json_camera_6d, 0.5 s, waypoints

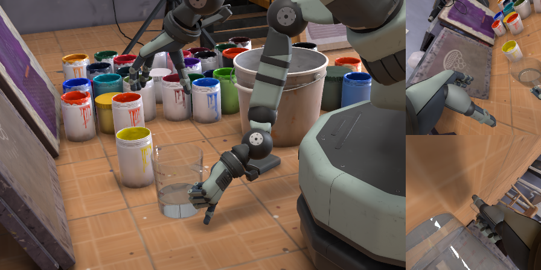R -37 145 1271, -86 30 42, -14 65 -75, 0, tips 56 80 66, 19 38 54, 4 37 50, -11 35 45. L -72 -90 1045, 4 91 41, 90 15 -42, 81, tips 13 10 103, 18 -89 104, 3 -89 105, -11 -90 102. Camera 710, -4 -91 -41
{"right": {"position": [-0.037, 0.145, 1.271], "rotation": [0.494, 0.698, 0.519, -0.136, 0.651, -0.747], "gripper": 0.000, "thumb": [0.056, 0.080, 0.066], "index": [0.019, 0.038, 0.054], "middle": [0.004, 0.037, 0.050], "ring": [-0.011, 0.035, 0.045]}, "left": {"position": [-0.072, -0.090, 1.045], "rotation": [0.441, -0.387, 0.810, 0.897, 0.146, -0.418], "gripper": 0.081, "thumb": [0.013, 0.010, 0.103], "index": [0.018, -0.089, 0.104], "middle": [0.003, -0.089, 0.105], "ring": [-0.011, -0.090, 0.102]}}

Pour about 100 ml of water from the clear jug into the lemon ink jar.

{"right": {"position": [-0.037, 0.144, 1.271], "rotation": [0.493, 0.696, 0.523, -0.136, 0.655, -0.743], "gripper": 0.000, "thumb": [0.054, 0.080, 0.067], "index": [0.019, 0.066, 0.088], "middle": [0.004, 0.070, 0.093], "ring": [-0.011, 0.065, 0.088]}, "left": {"position": [-0.072, -0.090, 1.045], "rotation": [0.441, -0.386, 0.810, 0.897, 0.147, -0.418], "gripper": 0.081, "thumb": [0.013, 0.010, 0.103], "index": [0.018, -0.089, 0.104], "middle": [0.003, -0.089, 0.105], "ring": [-0.011, -0.090, 0.102]}}
